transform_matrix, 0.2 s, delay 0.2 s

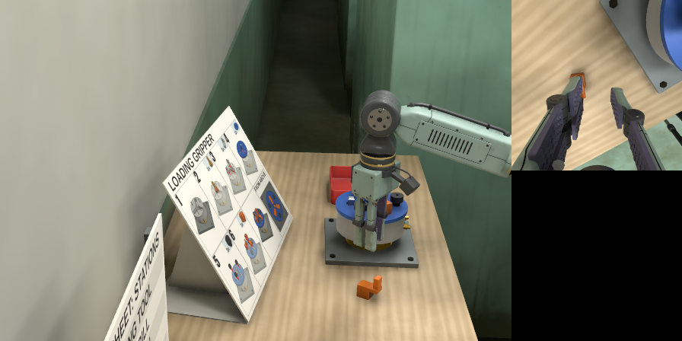R 555 438 972, 0 0 -100, -34 -94 0, 32. Base. Camera 291 1678 1656, 34 -85 -40, -93 -38 0
matrix: 0.939 -0.343 0.000 0.555 -0.343 -0.939 0.002 0.438 -0.001 -0.001 -1.000 0.972; gripper: 0.032
base: 0.000 0.000 0.000

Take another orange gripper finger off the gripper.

matrix: 0.832 -0.554 -0.001 0.560 -0.554 -0.832 -0.004 0.360 0.001 0.004 -1.000 1.024
